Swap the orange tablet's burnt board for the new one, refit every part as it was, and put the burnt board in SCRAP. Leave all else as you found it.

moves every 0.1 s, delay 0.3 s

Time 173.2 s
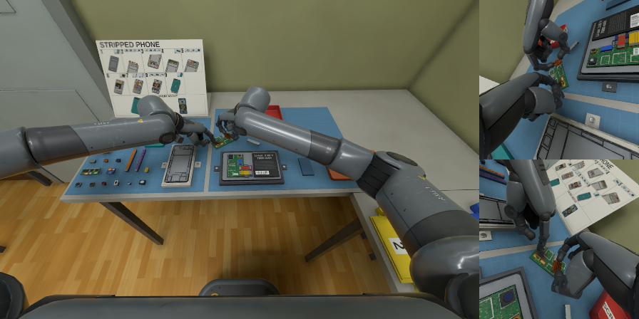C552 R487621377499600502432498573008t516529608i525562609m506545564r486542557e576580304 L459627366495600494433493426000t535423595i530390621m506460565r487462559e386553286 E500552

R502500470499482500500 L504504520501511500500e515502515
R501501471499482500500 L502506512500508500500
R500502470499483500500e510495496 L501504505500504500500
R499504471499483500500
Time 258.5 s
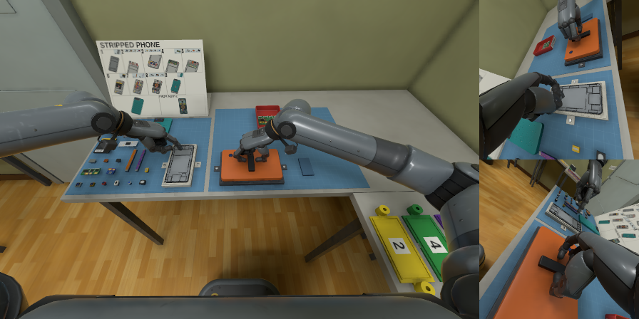C552 R506623349498600500401498514016t517524608i526568609m506544575r487541567e600574291 L433613347495600495421493439000t535423595i530390621m506460565r487462559e374535262 E500552

R500513500
R500516500i500500501
R500516500
Rt500501501i500499500
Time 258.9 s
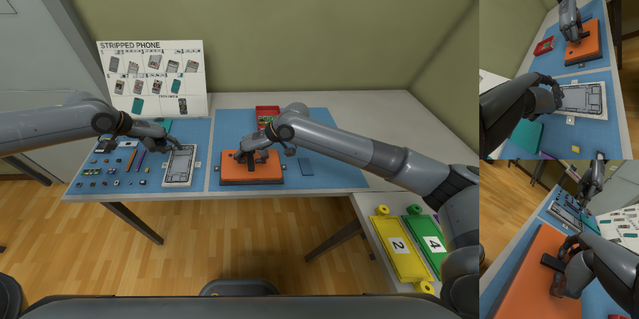C552 R506625349498600500401498514015t517524607i526569608m506544575r487541567e600575292 L433613347495600495421493439000t535423595i530390621m506460565r487462559e374535262 E500552

Rt500504500i499496499m500500497r500500497 L500502503500500500500
Rt501508499i500493498
Rt501509499i500492498m500500497r500500497 L499501502
Rm500500497r500500497
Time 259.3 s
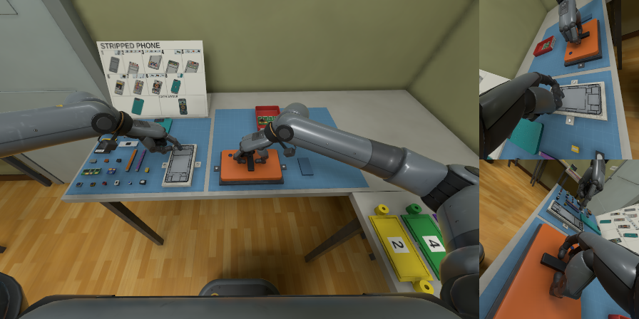C552 R506626350498600501401498514015t517524606i526569608m506544575r487541567e599575292 L432613347495600496421493439000t535423595i530390621m506460565r487462559e374535263 E500552

R500514499t500503502i500499501m500500497r500500497
R501515499t500501503i500501502m500500497r500500497
R500516499m500500497r500500497
Rt499499503i500501502m500500497r500501498
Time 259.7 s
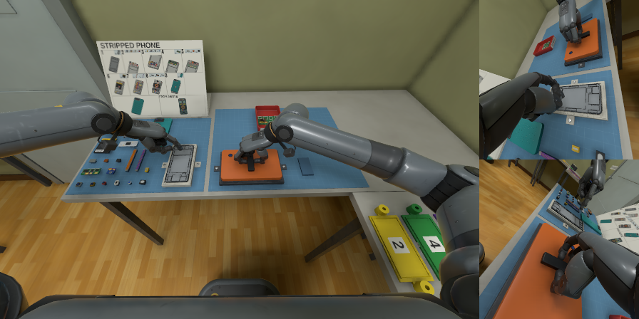C552 R506626350498600501401498514009t518528604i526563605m506544571r487541563e599575292 L432613347494600496421493439000t535423595i530390621m506460565r487462559e374535262 E500552

Rt499498503m500500499r500501500
R499511499i500502503m500500502r500500502
R500505499i500502502m500500502
R500499499t500500501i500501501m500500499r500500499 L500501502
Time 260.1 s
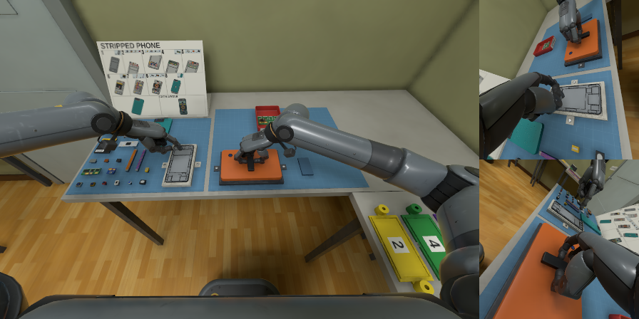C552 R506626350498600501401498514008t518530604i526564606m506544567r487541559e599575292 L432613347494600496421493439000t535423595i530390621m506460565r487462559e374535263 E500552

R500493500t500500499i500501499
R499487500t500499499i500501499
R499485500t500498499i500502499
R500492499t500496501i500503501m500500502r500500501
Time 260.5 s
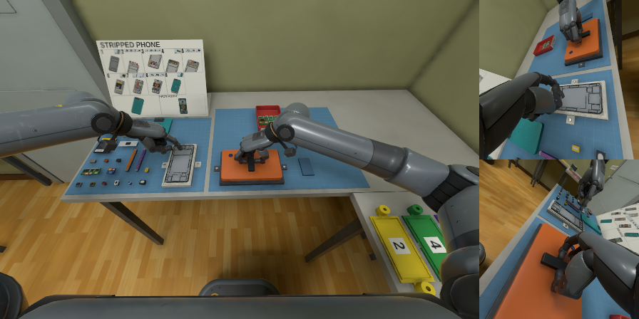C552 R506626349498600500401498514008t518529605i526564607m506544568r487541561e600575291 L433613347495600496421493439000t535423595i530390621m506460565r487462559e374535262 E500552

R501498500t500495502i500503502m500500505r500499504
Rt500496502i500503502m500500506r500499505
Rt500497502i500502502m500500505r500499505
R499499500t500496501i500504501m500500504r500500504
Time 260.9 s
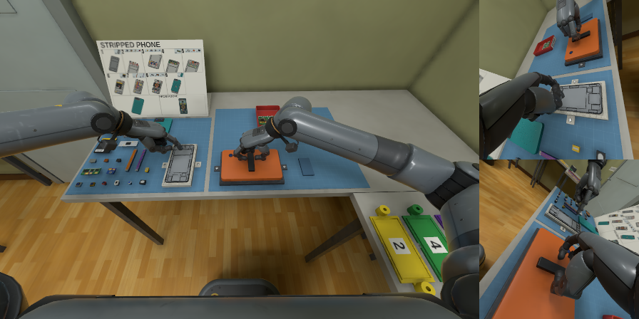C552 R506621349498600500401498513011t517527604i526566606m506544566r487541559e600573291 L433613347495600496421493439000t535423595i530390621m506460565r487462559e374535262 E500552

R499493500t500491502i501509501
R502486499t500497501i500503501
R509479497t500495502i501506502
R517474495t500491509i501509509
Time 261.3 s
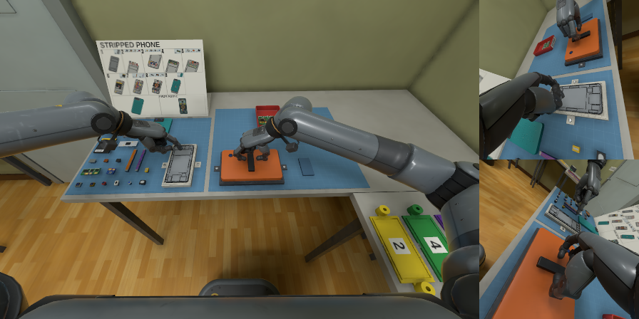C552 R506621349498600500401498514018t517522607i526570608m506544573r487540565e600573291 L433613347495600496421493439000t535423595i530390621m506460565r487462559e374535262 E500552

R525475492t500487514i501514515
R530479490t500484512i501515512
R532481490t500485506i501515505
R532482490t500484500i501512500
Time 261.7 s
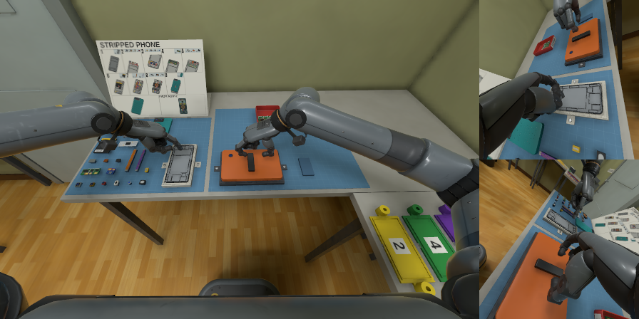C552 R510612348498600500401498514032t517513611i527580613m506544575r487540566e604569290 L433613347495600495421493439000t535423595i530390621m506460565r487462559e374535262 E500552

R531482490i501509499e518481478
R529483491e515479480
R522486493
R515490496
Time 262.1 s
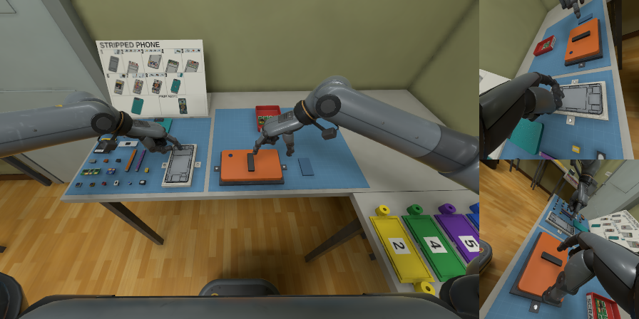C552 R524604343498600501401498514063t517493623i529601625m506544575r487540566e613562281 L433613347495600496421493439000t535423595i530390621m506460565r487462559e374535262 E500552

R508496498
hold
R500500500
hold
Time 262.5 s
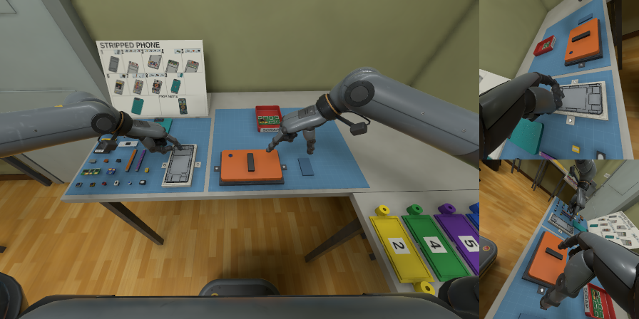C552 R533598340498600500401498513071t517487622i529605624m506544575r487540566e618555274 L433613347495600496421493439000t535423595i530390621m506460565r487462559e374535262 E500552

hold
hold
hold
hold
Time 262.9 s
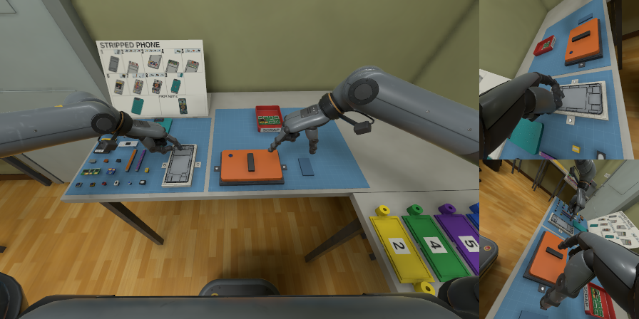C552 R534597340498600500401498513071t517487622i529605624m506544575r487540566e618555273 L433613347495600496421493439000t535423595i530390621m506460565r487462559e374535262 E500552

hold
hold
hold
hold
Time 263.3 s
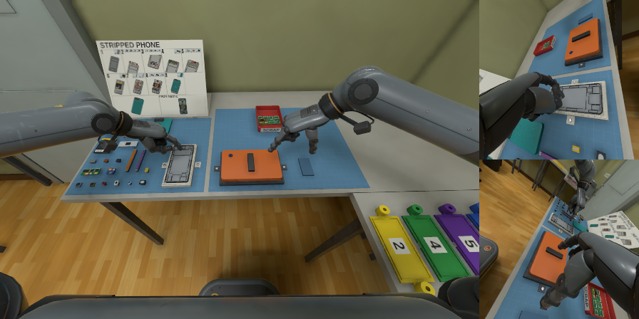C552 R534597340498600500401498513071t517487622i529605624m506544575r487540566e618555273 L433613347495600496421493439000t535423595i530390621m506460565r487462559e374535262 E500552

hold
hold
hold
hold
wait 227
done
